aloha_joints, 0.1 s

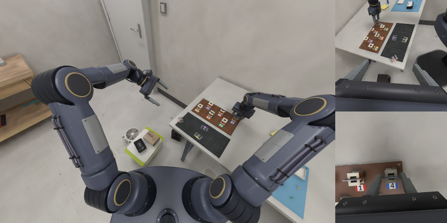R joints 28 37 7 84 -40 42 39, 537 -451 49, 20 -16 -97, -62 -79 0, 47. L joints -7 34 -6 80 32 73 54, 518 70 232, -8 -73 -67, -91 33 -25, 110. Torso joints 481. Camera 48 4 688, 61 4 -79, 7 -100 0
[-0.115, 0.595, -0.109, 1.396, 0.567, 1.281, 0.948, 1.00, 0.491, 0.654, 0.118, 1.472, -0.694, 0.726, 0.681, 0.43, 0.481]

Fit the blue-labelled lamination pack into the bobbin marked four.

[-0.116, 0.595, -0.109, 1.396, 0.567, 1.280, 0.949, 1.00, 0.493, 0.668, 0.110, 1.475, -0.698, 0.705, 0.687, 0.34, 0.481]
